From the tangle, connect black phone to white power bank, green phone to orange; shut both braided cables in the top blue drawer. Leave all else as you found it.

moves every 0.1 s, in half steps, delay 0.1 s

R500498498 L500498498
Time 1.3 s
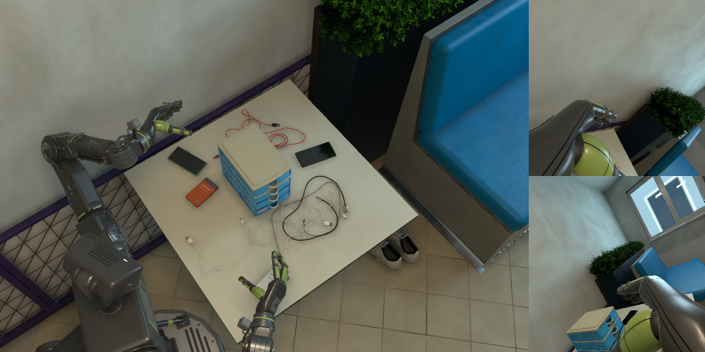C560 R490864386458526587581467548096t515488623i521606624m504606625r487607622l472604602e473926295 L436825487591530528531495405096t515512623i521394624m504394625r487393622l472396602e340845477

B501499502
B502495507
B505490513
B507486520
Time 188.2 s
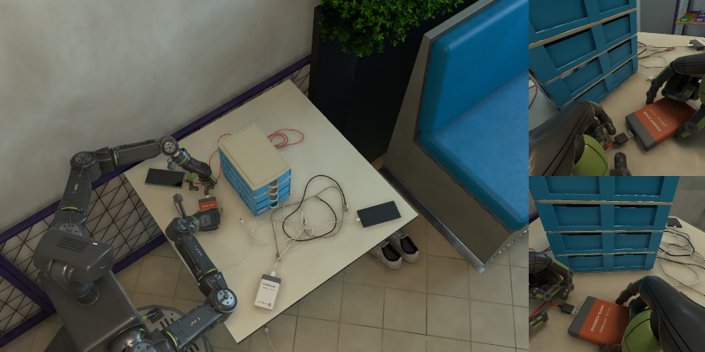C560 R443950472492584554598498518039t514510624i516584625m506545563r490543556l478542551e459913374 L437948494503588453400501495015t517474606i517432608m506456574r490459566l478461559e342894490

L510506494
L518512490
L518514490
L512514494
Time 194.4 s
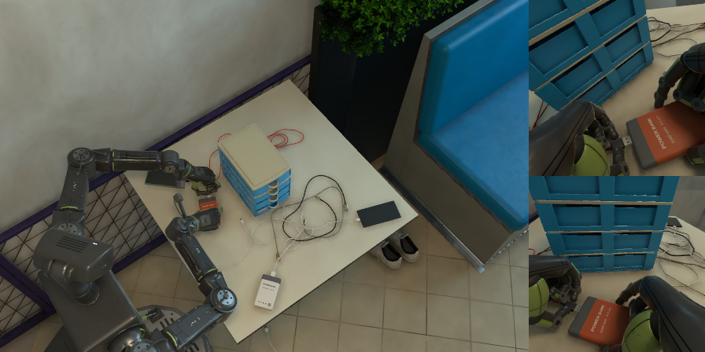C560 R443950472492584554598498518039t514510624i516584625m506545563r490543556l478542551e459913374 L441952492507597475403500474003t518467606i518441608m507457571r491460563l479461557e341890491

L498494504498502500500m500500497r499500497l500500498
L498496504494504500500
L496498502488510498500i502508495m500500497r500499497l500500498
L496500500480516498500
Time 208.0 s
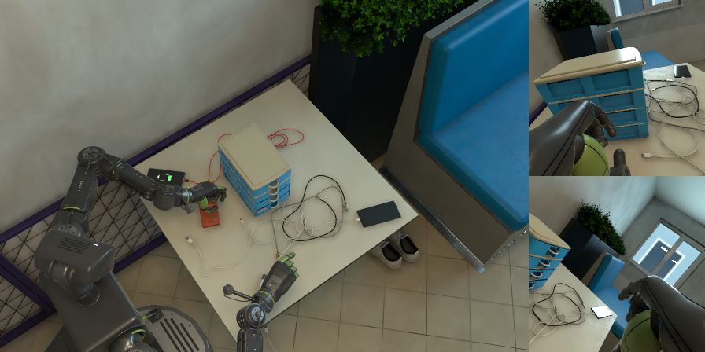C560 R510896395533582548547442567058t515497624i515597625m506543574r490540566l479539560e476873279 L455921464548587485438521424009t518470606i518436607m506457575r490460566l479461560e350889491

B499487508
B499482512
B499477515
B498473517
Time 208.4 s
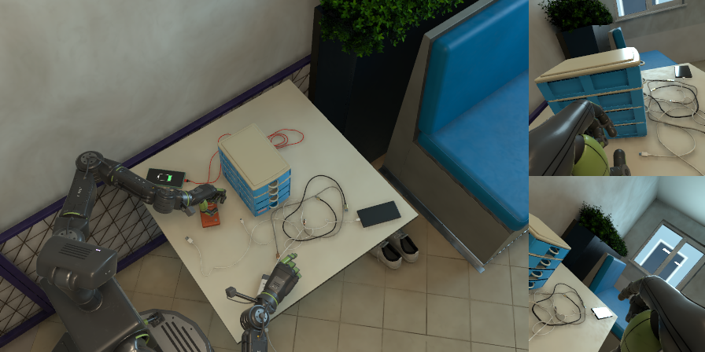C560 R512896394531582549545442568058t515497624i515597625m506543574r490540566l479539560e481873277 L455921461548586486440521422009t518470606i518436607m506457575r490460566l479461560e350889486

R500498496500498500500 B498469520
B498465523
R500498498 B498462526
B497458528
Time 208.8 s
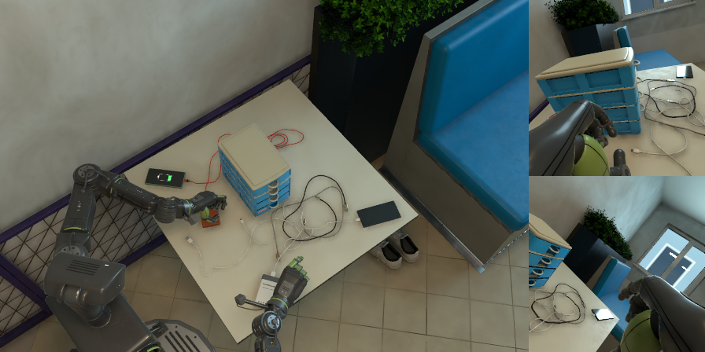C560 R517896391528582551540442571058t515497624i515597625m506543574r490540566l479539560e493873273 L457921455549586489445521419009t518470606i518436607m506457575r490460566l479461560e350889474

B497454530
B498450533
B498447535
B497444537
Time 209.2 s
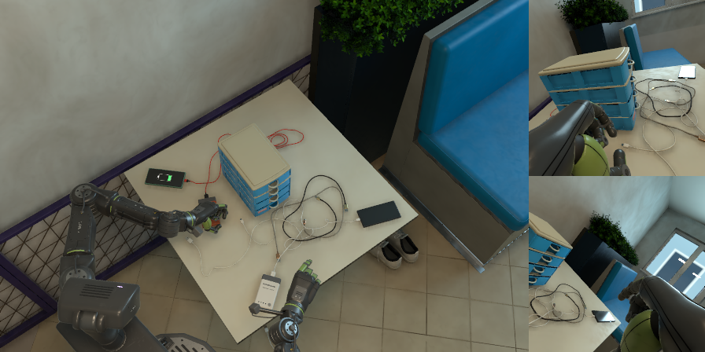C560 R525896388523582553533442575058t515497624i515597625m506543574r490540566l479539560e511873268 L459921445550586494453521414009t518470606i518436607m506457575r490460566l479461560e350889455

B497441538
B498439540
B498436542
B497434544
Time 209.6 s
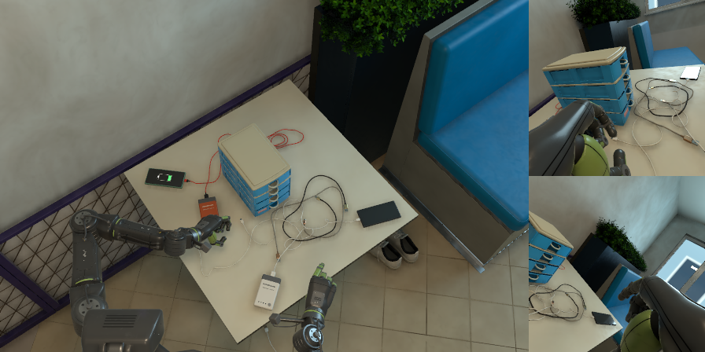C560 R534896385518582555525442578058t515497624i515597625m506543574r490540566l479539560e535873264 L463921435550586499462521410009t518470606i518436607m506457575r490460566l479461560e354889432

B497433545
B497431545
B498430546
B498429547
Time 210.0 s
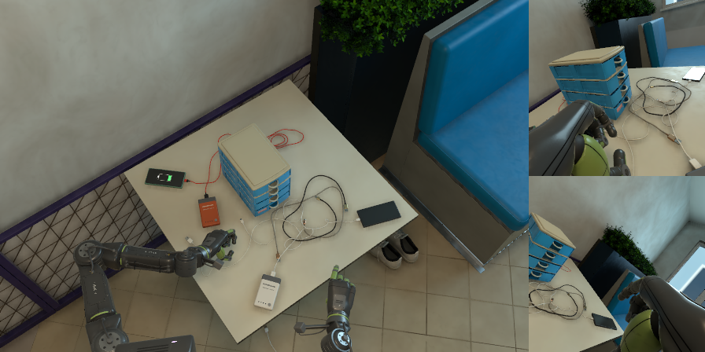C560 R546896383510582557514442580058t515497624i515597625m506543574r490540566l479539560e563873263 L469921423550586506475521406009t518470606i518436607m506457575r490460566l479461560e362889405

B497428547
B497428547
B498428548
B498428548
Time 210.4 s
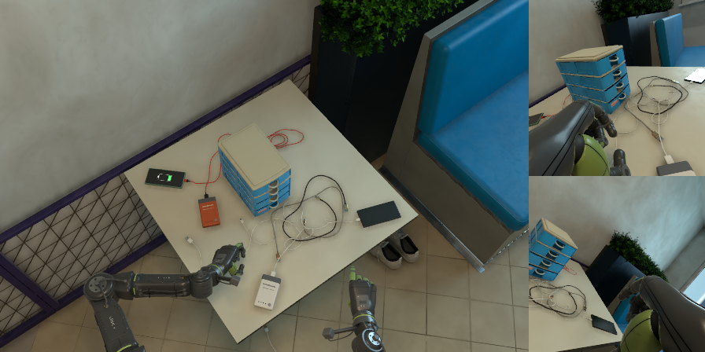C560 R561896382501582558502442582058t515497624i515597625m506543574r490540566l479539560e593873266 L478921410548586514490521403009t518470606i518436607m506457575r490460566l479461560e373889378

B497428547
B497429546
B497430546
B497432545
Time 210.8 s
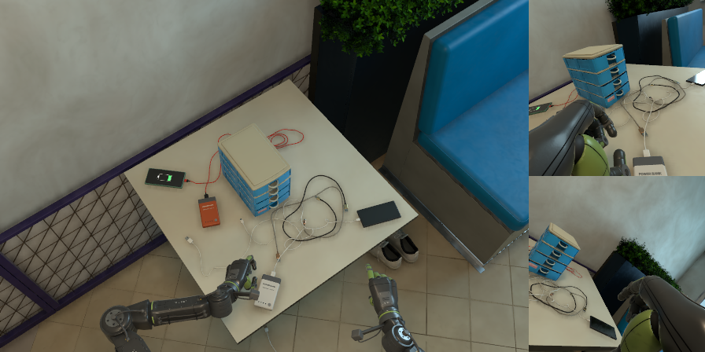C560 R574896384493582557490442581058t515497624i515597625m506543574r490540566l479539560e622873274 L488921400546586520504521402009t518470606i518436607m506457575r490460566l479461560e389889353

B498434544
B498435543
B497437541
B497440539
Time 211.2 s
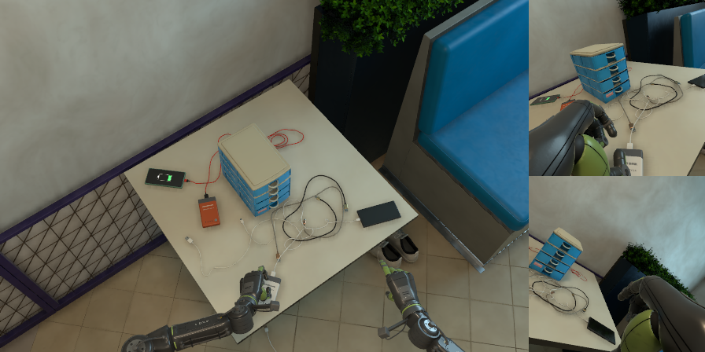C560 R586896387485582556479442579058t515497624i515597625m506543574r490540566l479539560e648873284 L499921391543587526516521404009t518470606i518436607m506457575r490460566l479461560e407889332

B498443538
B498446536
B497449534
B497452532
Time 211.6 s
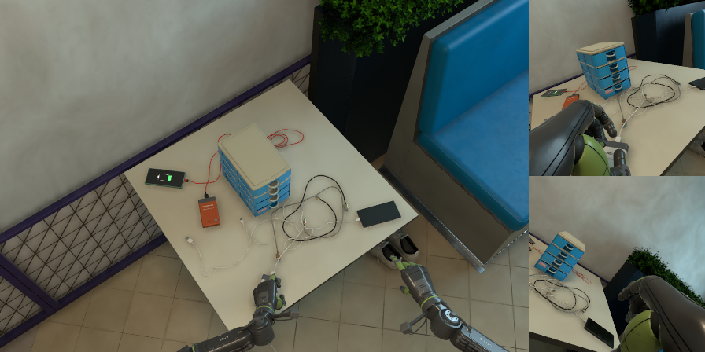C560 R595896390480582554472442577058t515497624i515597625m506543574r490540566l479539560e670873296 L507921386540587530526521406009t518470606i518436607m506457575r490460566l479461560e424889316

B498455529
B498459526
B498463524
B498467522
